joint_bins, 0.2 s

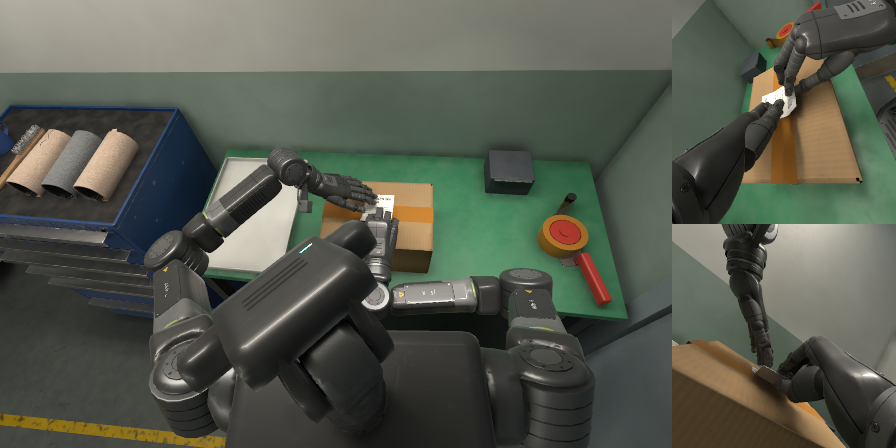R joints 44 20 -92 114 -49 -99 88, 444 -19 164, 81 -8 -58, 57 -5 82, 0, tips 15 42 124, 21 53 126, 4 54 124, -12 51 121, -28 50 109. L joints 63 33 -64 90 80 -70 -25, 488 82 139, -3 8 -100, -28 96 9, 29, tips 55 -104 74, 26 -143 97, 4 -153 102, -18 -145 98, -40 -123 85. Torso joints 328. Base. Camera -51 -33 945, 53 12 -84, 4 -99 -12

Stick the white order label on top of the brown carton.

127 128 128 126 127 129 130 0 128 128 128 128 128 128 128 128 128 128 128 128 128 128 128 123 128 127 126 125 132 125 78 128 128 128 128 128 128 128 128 128 128 128 128 128 128 128 128 128 128 128
